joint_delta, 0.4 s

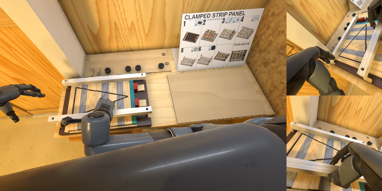R joints 14 7 -78 112 -21 -102 106, 338 122 120, 4 28 -96, 92 -39 -7, 7, tips 17 30 123, 25 63 125, 6 45 64, -14 42 56. L joints -25 48 22 131 73 -74 -27, 400 378 191, 1 0 -100, -78 62 -1, 96, tips 17 13 122, 29 -106 123, 6 -107 125, -18 -107 121. Torso joints 834. Base. Head -12 63. Camera 112 -13 678, 44 -9 -89, -21 -98 0

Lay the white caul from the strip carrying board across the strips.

R496504497488498515507493t507531487i498471486m500500500r500500500 E499499
